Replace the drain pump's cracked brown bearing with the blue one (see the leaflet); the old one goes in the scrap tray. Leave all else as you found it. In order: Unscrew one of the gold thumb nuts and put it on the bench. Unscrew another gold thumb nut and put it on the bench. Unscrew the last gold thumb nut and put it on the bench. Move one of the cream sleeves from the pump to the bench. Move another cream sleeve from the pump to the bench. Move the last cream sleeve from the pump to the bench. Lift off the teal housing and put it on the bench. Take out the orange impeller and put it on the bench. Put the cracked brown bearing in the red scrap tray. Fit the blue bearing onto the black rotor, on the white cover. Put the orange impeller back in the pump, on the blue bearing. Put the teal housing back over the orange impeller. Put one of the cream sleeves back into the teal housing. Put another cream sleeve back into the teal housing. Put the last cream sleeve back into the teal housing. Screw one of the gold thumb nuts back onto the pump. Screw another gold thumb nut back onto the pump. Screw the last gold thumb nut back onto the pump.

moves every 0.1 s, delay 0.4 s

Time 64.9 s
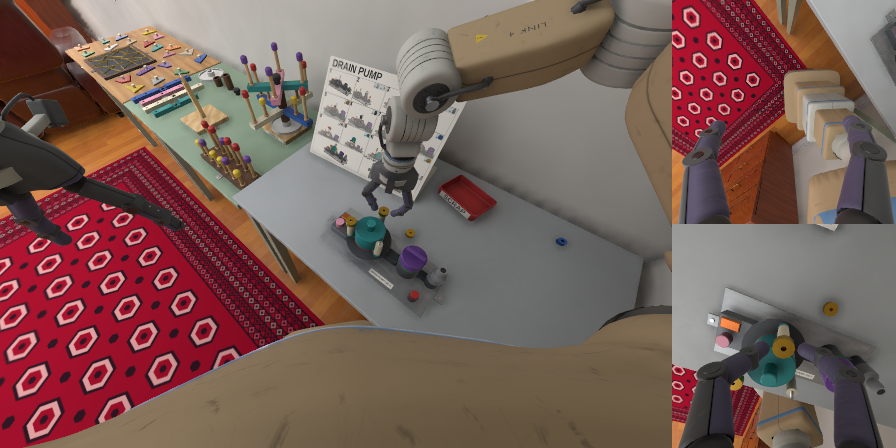C558 R527613332500600499583500443031t500476646i500523646e565520320 L423565290500600500599500515126t500575646i500426647e377486254

R499502503500559499500
R498501502500558499500e524499497
R498501503500558500500e525496496
R498501503500558500500
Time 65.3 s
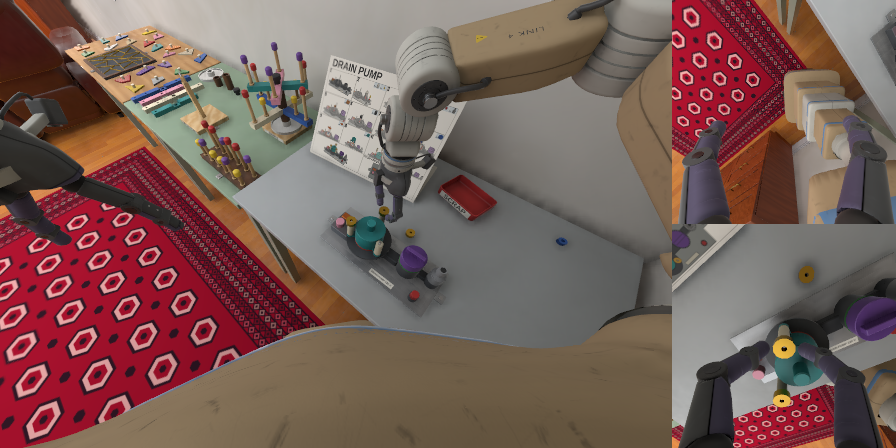C558 R527613332500600500510500401031t500476646i500523646e566521320 L423565290500600500599500515126t500575646i500426647e377486254

R499502503500559500500e526500497
R499502503500559500500
R498501503500559500500e526501497
R499501503500558500500e525497496
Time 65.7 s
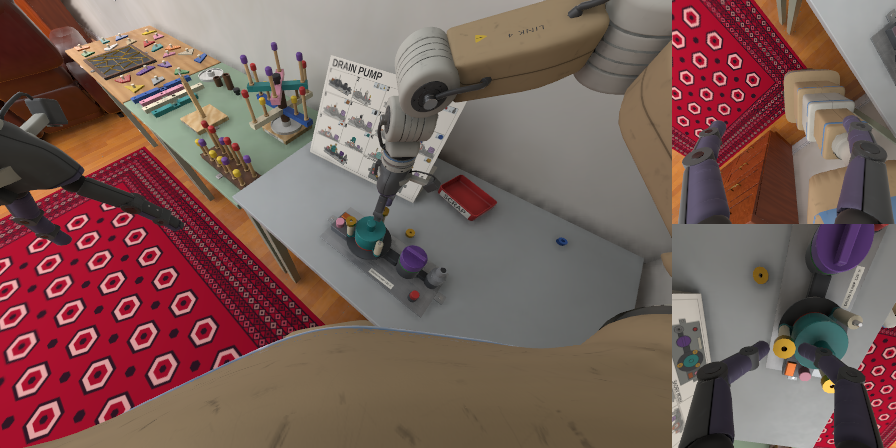C558 R527612332500600500431500428031t500476646i500524646e566521320 L423565290500600500599500515126t500575646i500426647e377486254

R498501503500558500500
R498502503499558500500e526501497
R499502503499558500500e524496496
R499502503500558499500
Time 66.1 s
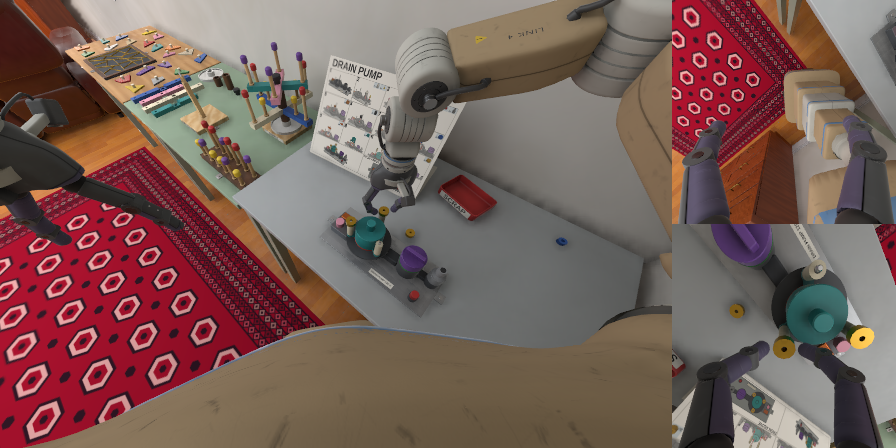C558 R527612332500600500400500507031t500476646i500524646e566521320 L423565290500600500599500515126t500575646i500426647e377486254

R499504502500555499500
R499504503500534500500
R498502503500513500500
hold
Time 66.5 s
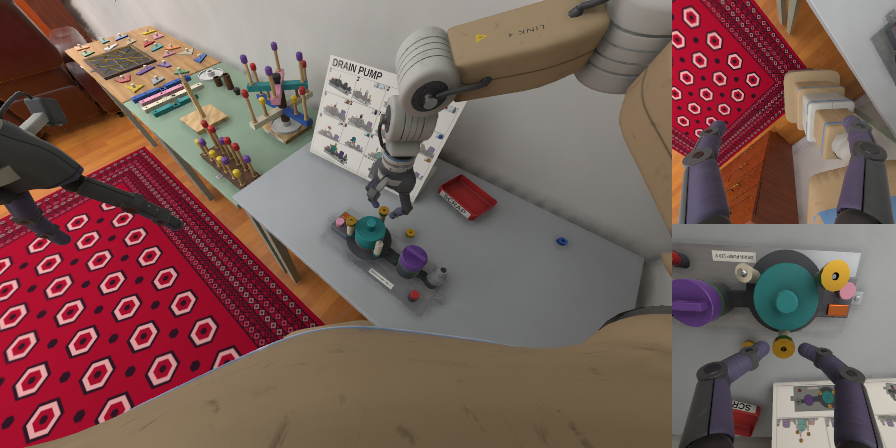C558 R527613332500600500441501581031t500476646i500524646e566521320 L423565290500600500599500515126t500575646i500426647e377486254

hold
hold
hold
R499501503
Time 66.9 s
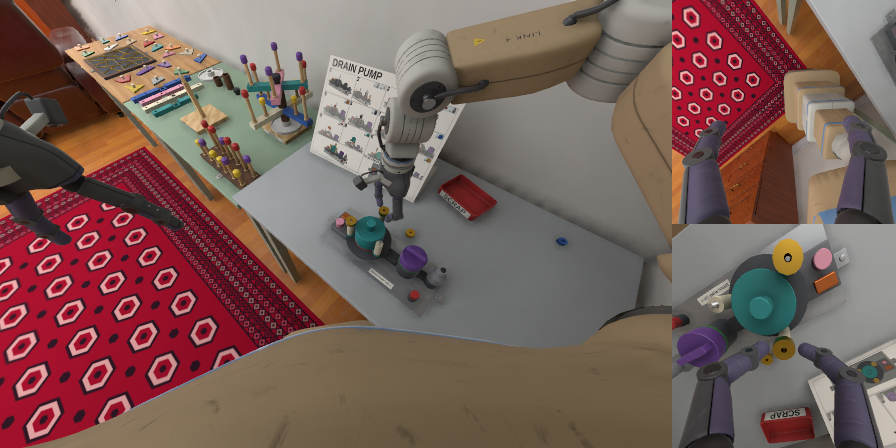C558 R527613332500600499468501595031t500476646i500524646e566523320 L423565290500600500599500515126t500575646i500426647e377486254

hold
R499501503
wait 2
R498502503500499500500t500505500i500495500
R498503503500498500500
R499503503500498500500t500505500
R499502503500497500500t500501500i500499500
R498501503500495500500t500506498i500491497
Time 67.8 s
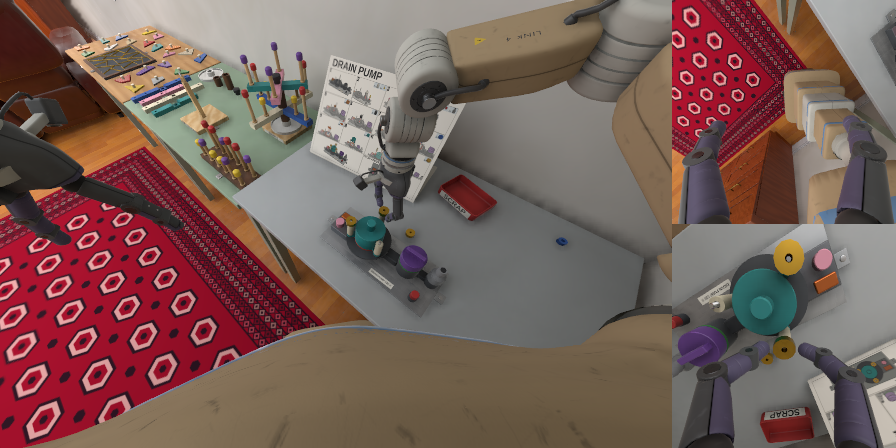C558 R527613332500600499468501595031t500476646i500523646e566523320 L423565290500600500599500515126t500575646i500426647e377486254

R498501503500490499500t500512495i500482493
R498502503500472499500t500516493i500477490e523493496
R498501503500453500500
R499501503500444500500t500515494i500478491
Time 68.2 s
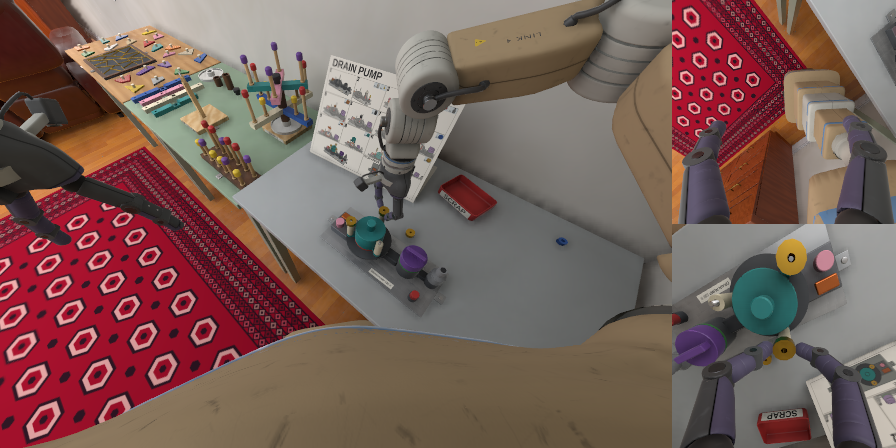C558 R527613332500600500464500593023t500480646i500520647e567523320 L423565290500600500599500515126t500575646i500426647e377486254

R499501503500442500500
R498501503500442499500e521489495
R499501503500442499500t500515494
R499501503500443499500
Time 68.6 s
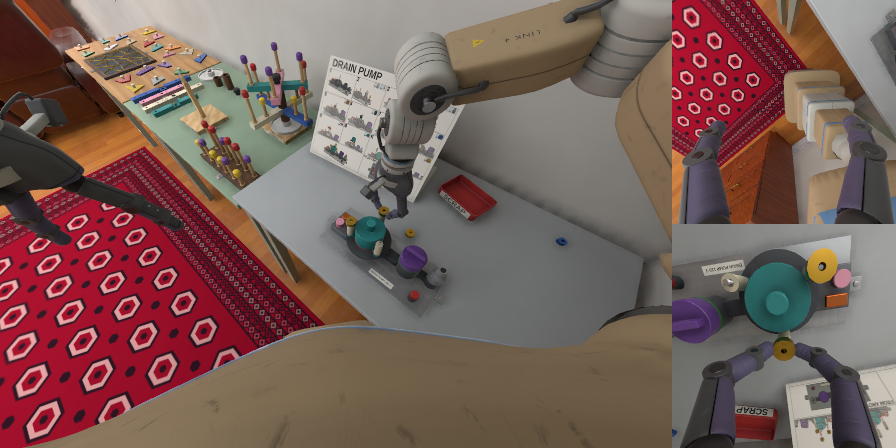C558 R527614332500600500423500564018t500482645i500517646e566520320 L423565290500600500599500515126t500575646i500426647e377486254

R499501503500442499500e521489495
R499501503500442499500
R499500503500441500500
R499501503500443500500
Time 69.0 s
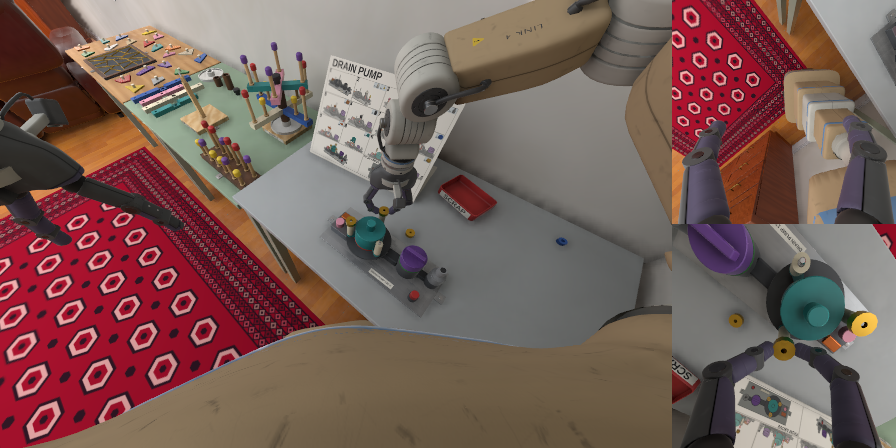C558 R527614332500600500401500484018t500482645i500517646e564517319 L423565290500600500599500515126t500575646i500426647e377486254

R499501503500442499500e522496497
R498500503500442499500
R499501503500442499500e525499498
R499501503500441499500
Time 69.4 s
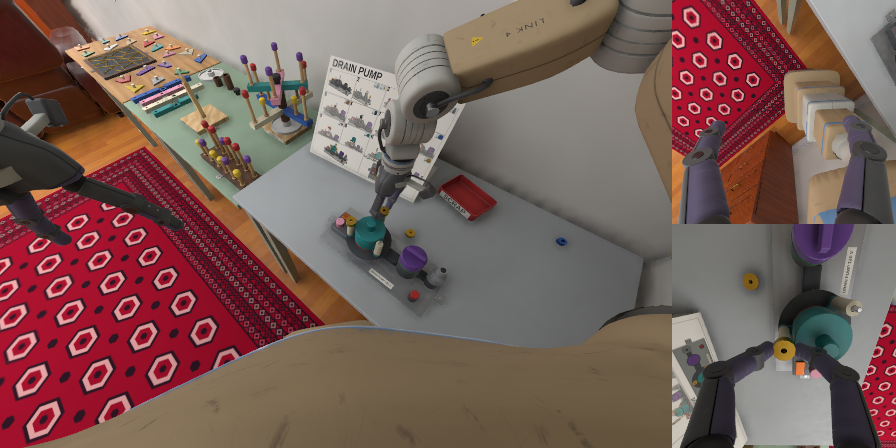C558 R527614332499600500448500414018t500482645i500517646e563514318 L423565290500600500599500515126t500575646i500426647e377486254

R499501503500443500500e526500498
R499501503500442500500
R499501503500442500500
R499500503500442499500e525499498
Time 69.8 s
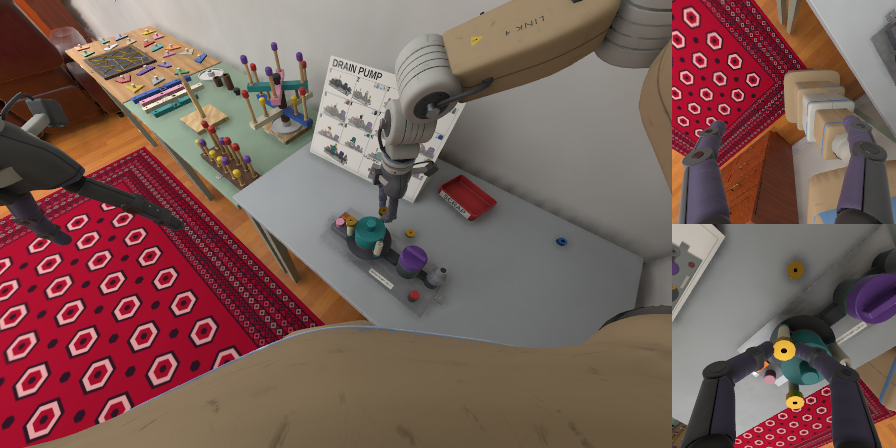C558 R527614332500600500531500405018t500482645i500517646e562514318 L423565290500600500599500515126t500575646i500426647e377486254

R499500503500443499500
R499501503500443500500e526500498
R498501503500442500500
R498501503500442500500e525497497
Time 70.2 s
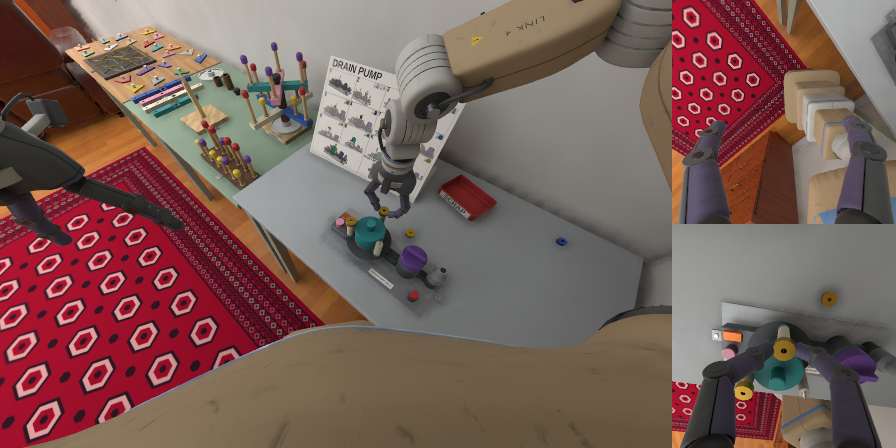C558 R527614332500600500593500463018t500482645i500517646e562514318 L423565290500600500599500515126t500575646i500426647e377486254

R498500503500442500500e526497497
R499500503500443500500
R499501503500447499500
R499501503500466499500
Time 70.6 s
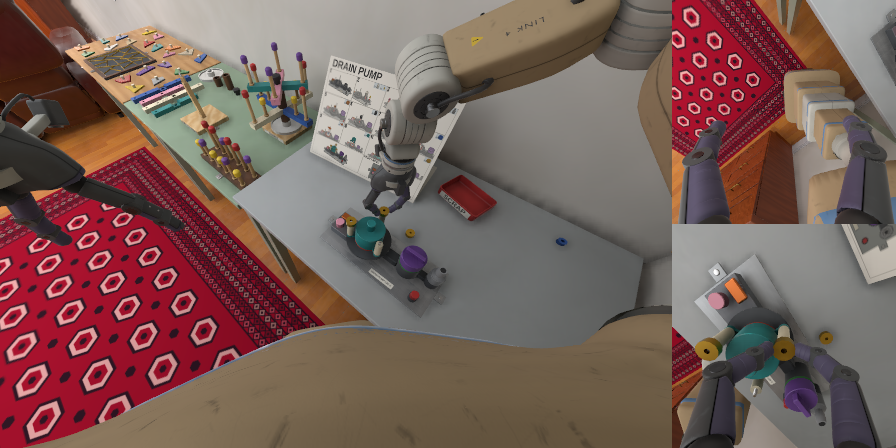C558 R527614332500600500589500545018t500482645i500517646e562513318 L423565290500600500599500515126t500575646i500426647e377487254

R498501503500488500500
hold
hold
R499501503500502499500t500511496i500483493
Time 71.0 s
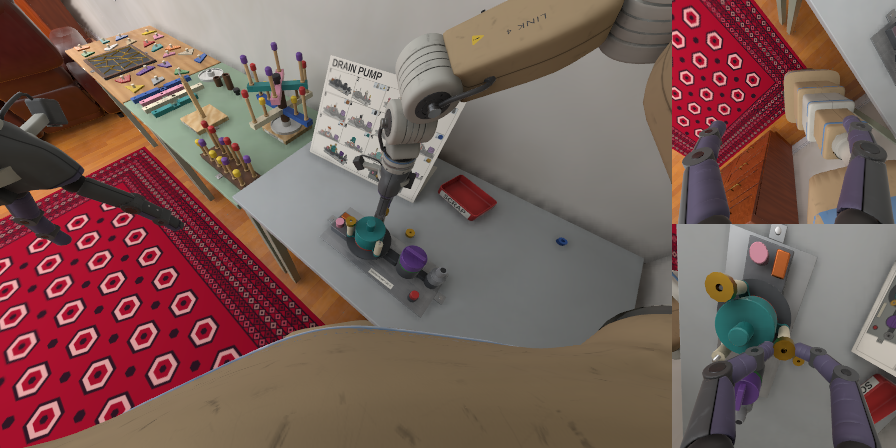C558 R527613332500600500531500595018t500482645i500517646e561512318 L423565290500600500599500515126t500575646i500426647e377486254

R499500503500507499500t500504499i500494498
R499499503500525500500t500499500i500501500
R499498503500544500500t500497500i500503500
R499499503500552500500t500496500i500504500
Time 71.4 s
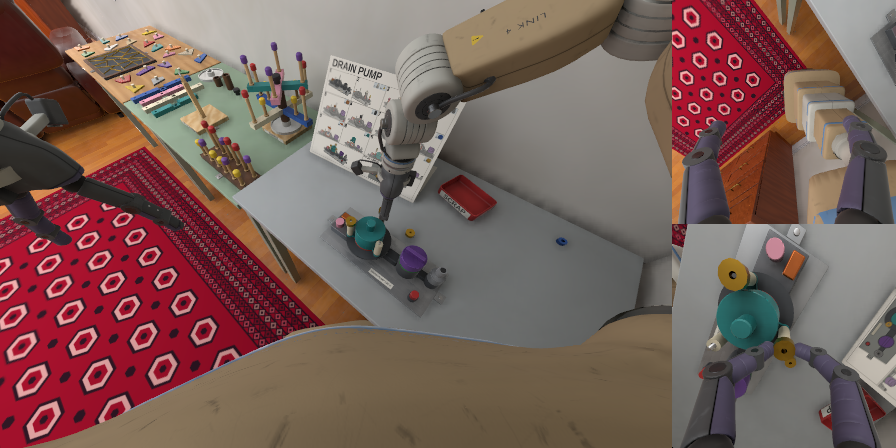C558 R527613332500600500526500597018t500482645i500517646e561512318 L423565290500600500599500515126t500575646i500426647e377486254

R499501503500555500500
R498502503500554500500
R499502503500555500500t500499500i500502500
R499501503500556500500t500499500
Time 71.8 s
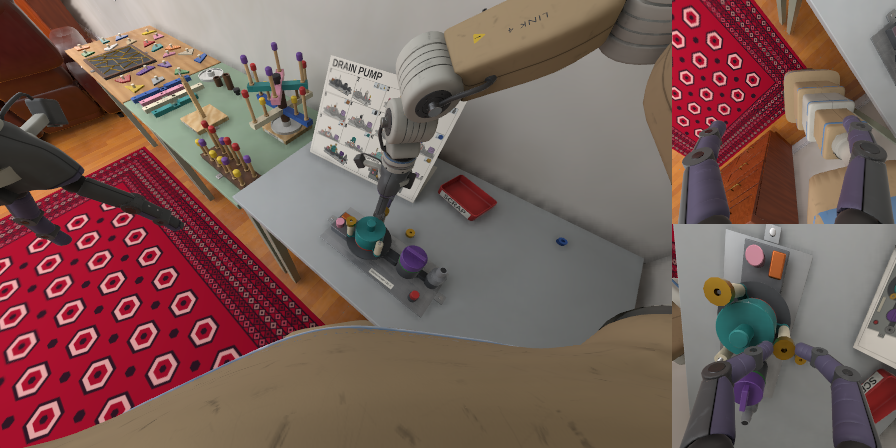C558 R527612332500600500566500575025t500479646i500520646e563514318 L423565290500600500599500515126t500575646i500426647e377486254

R499501503499555500500t500499500e527503498
R498501503500555500500t500499500
R498501503500555499500
R499502503500554499500
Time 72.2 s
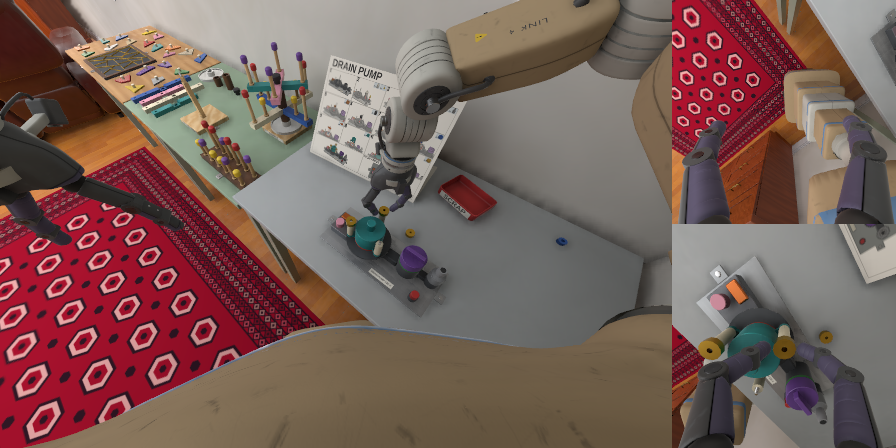C558 R527613332500600500600500504029t500477646i500523646e565518319 L423565290500600500599500515126t500575646i500426647e377486254

R499502503500555500500
R499502503500555500500e527501497
R499501503500555500500
R498501503500554500500e526501497
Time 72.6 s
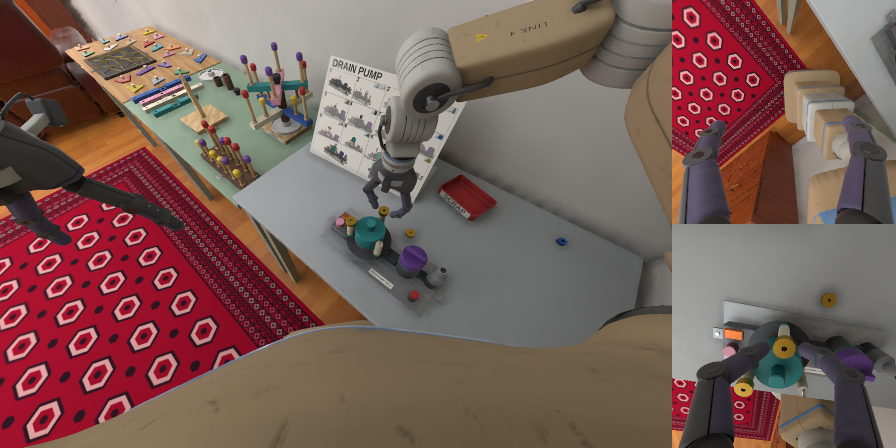C558 R527612332500600500571500429031t500476646i500524646e566520320 L423565290500600500599500515126t500575646i500426647e377486254

R498502503500554500500e525499497
R498501503499554500500e524496496
R498501503499555500500
R499502503500554500500e526501497
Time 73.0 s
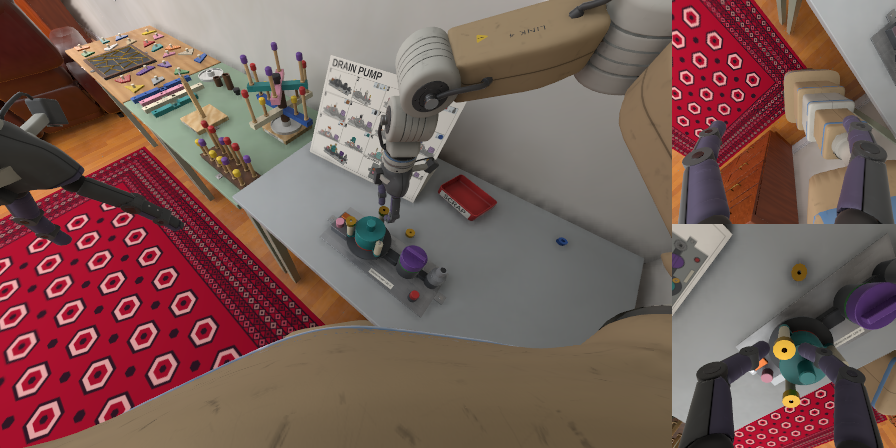C558 R527612332500600500496500400031t500476646i500524646e566521320 L423565290500600500599500515126t500575646i500426647e377486254

R499502503500556500500e526500497
R498502502500554500500
R498504503500551500500e526502497
R499504503500532500500e525500497
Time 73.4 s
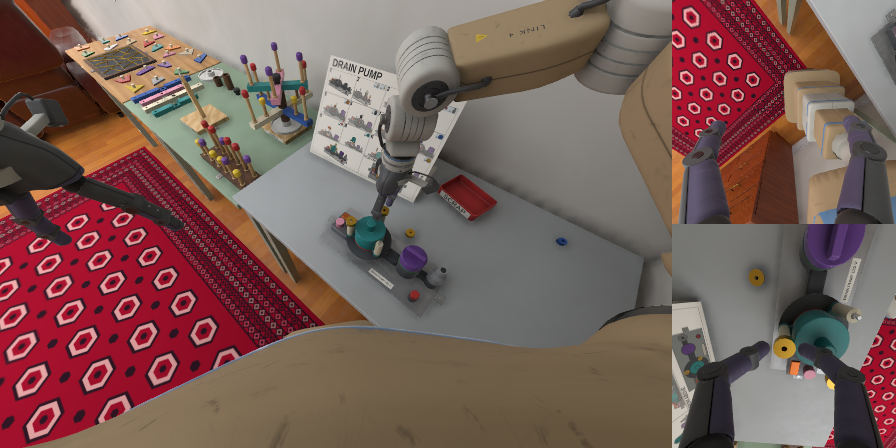C558 R527612332500600500425500434031t500476646i500524646e566521320 L423565290500600500599500515126t500575646i500426647e377486254

Re525500497
R499501503
hold
R498501503t500505500i500495500
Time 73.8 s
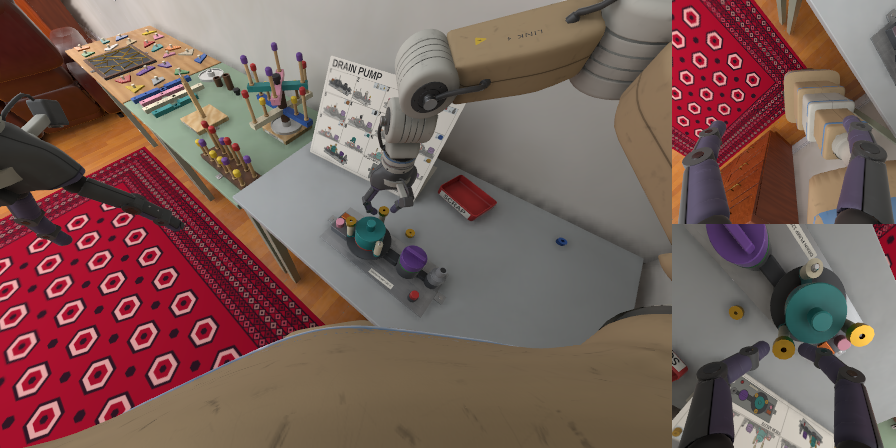C558 R527613332500600500400500503031t500476646i500524646e566521320 L423565290500600500599500515126t500575646i500426647e377486254

hold
R498501503499498499500
R498501503499497499500
R498502503500496500500t500506498i500492497
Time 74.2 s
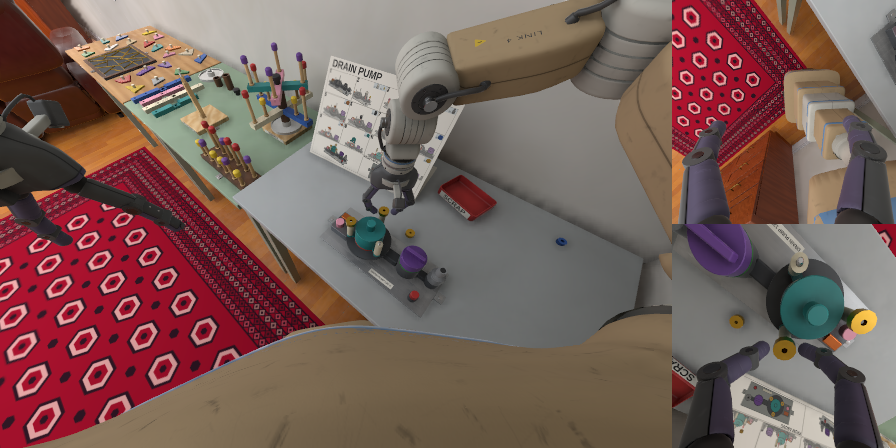C558 R527614332500600500400500508031t500476646i500523646e566522320 L423566290500600500599500515126t500575646i500426647e377487254

R499502503500495500500t500512495i500483493
R499501503500490500500t500517493i500478490
R498501503500473500500t500515494
R498501503500455500500t500515494i500478491
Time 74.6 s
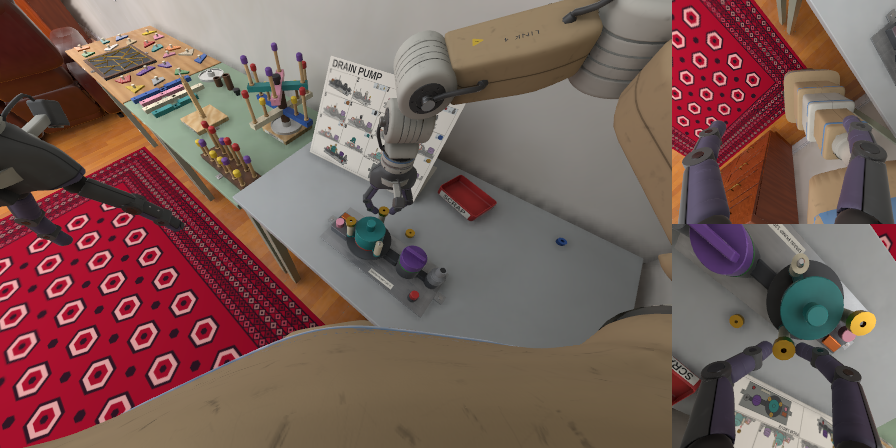C558 R527614332500600499400500505023t500480646i500520647e566522320 L423566290500600500599500515126t500575646i500426647e377487254

R498501503500448499500e522490495
R498501503500447499500
R498500503500446500500
R499501503500446500500
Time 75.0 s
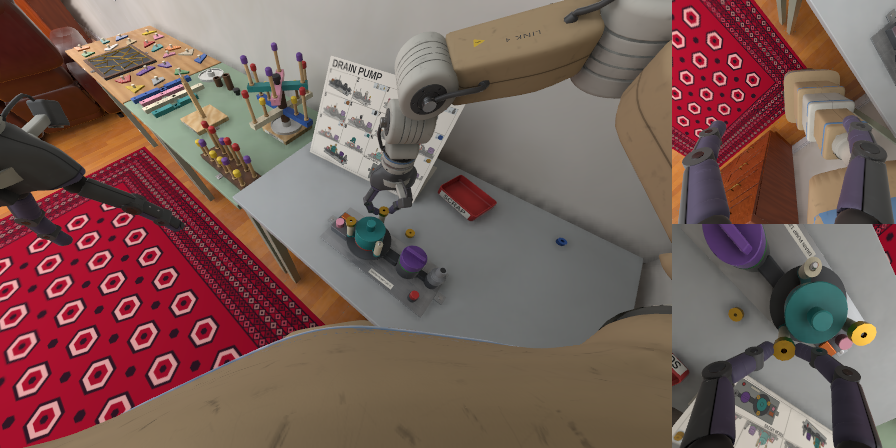C558 R527614332500600500403500475019t500482645i500518645e566521320 L423565290500600500599500515126t500575646i500426647e377487254

R499501503500445500500e521489495
R498500503500445499500
R498501503500446499500
R499501503500445500500
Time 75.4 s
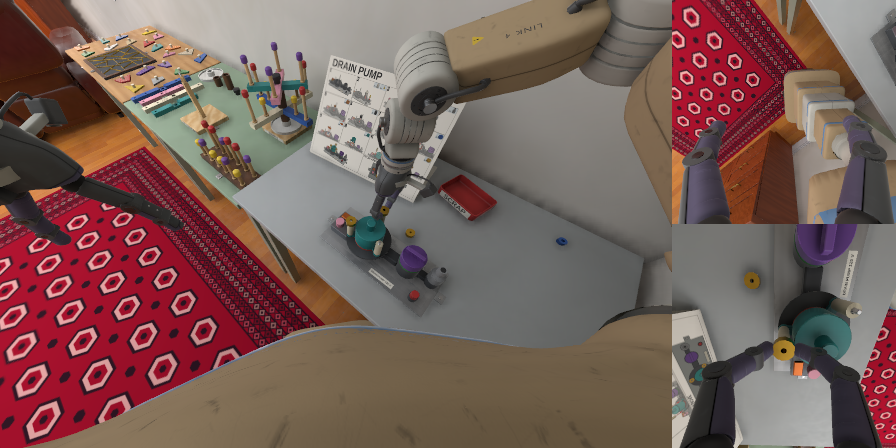C558 R527613332500600500450500413019t500482645i500517646e565517319 L423565290500600500599500515126t500575646i500426647e377486254

R499500503500445500500e525494496
R499500503500446500500
R498501503500447499500e523496497
R498501503500446499500e525499498
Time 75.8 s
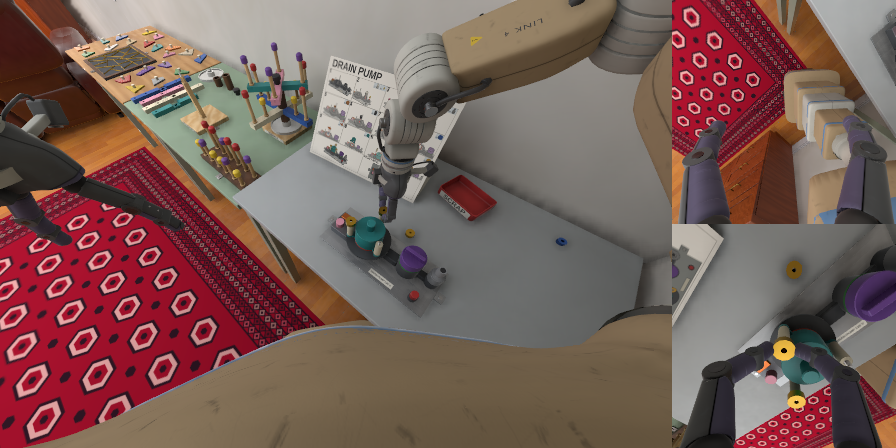C558 R527614332500600500529500404019t500482645i500518646e563514318 L423565290500600500599500515126t500575646i500426647e377487254

R498501503500446500500
R499501503500445500500e527500498
R499500503500446500500
R499501503500446500500
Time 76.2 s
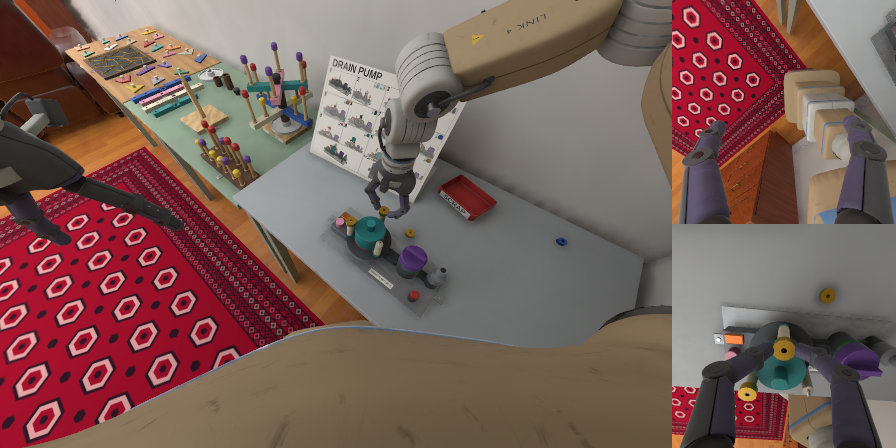C558 R527613332500600500589500454019t500482645i500518646e562513318 L423565290500600500599500515126t500575646i500426647e377486254

R499501503500446499500e525499498
R499501503500447499500
R499501504500446500500
R498501503500450500500
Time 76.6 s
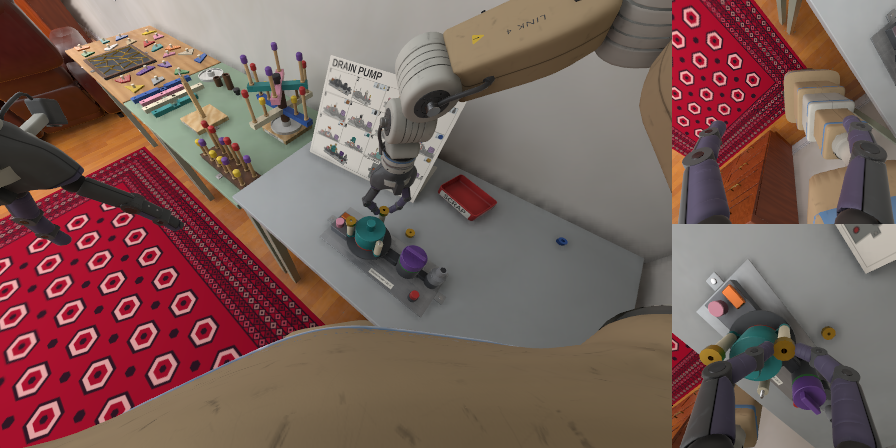C558 R527613332500600500594500534019t500482645i500518646e562512318 L423565290500600500599500515126t500575646i500426647e377486254

R498498503500468499500
R499495503
R499494503
R500493503499503500500
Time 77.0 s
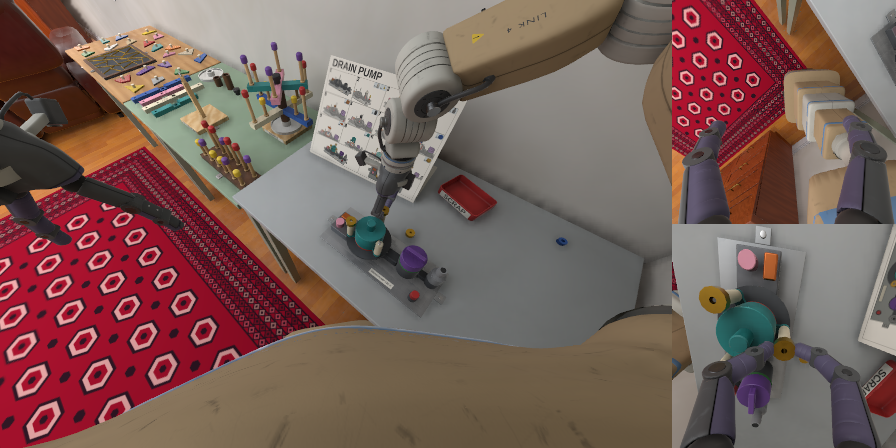C558 R527613332500600500542500591019t500482645i500518646e562512317 L423565290500600500599500515126t500575646i500426647e377486254

R502492506499516500500
R504491509500531500500
R505494511500543499500
R507499512500551499500
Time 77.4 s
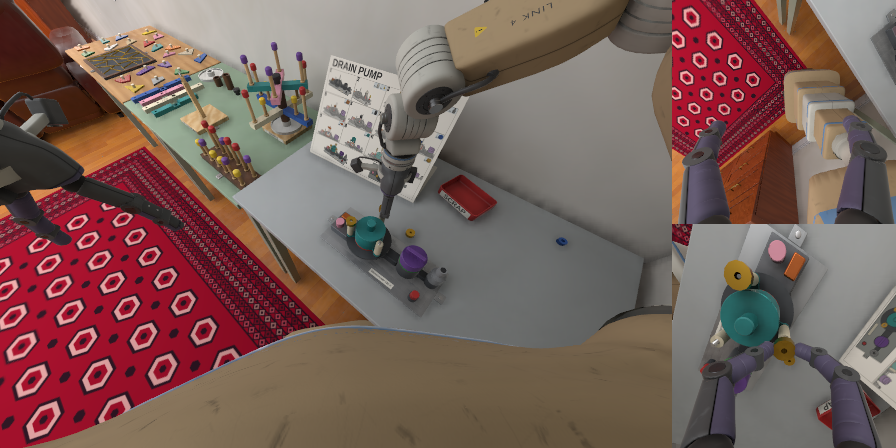C558 R527610332500600500524500597019t500482645i500518646e562509317 L423565290500600500599500515126t500575646i500426647e377486254

R507504512500553499500
R507507513500554500500
R507512512500553500500e532511500
R508518512500553499500
